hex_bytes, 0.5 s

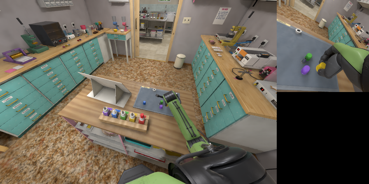R 240 625 470, 0 100 1, 55 -1 83, 17, tips 15 30 124, 23 61 126, 6 63 125, -10 41 57. Base. Head -17 46. Camera 709, 0 72 70, 100 0 0

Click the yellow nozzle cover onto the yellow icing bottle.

9FB36D57D8027FC42DFBD7FF83E7E98047EF7F78037E17F980081C7ED800800800800800
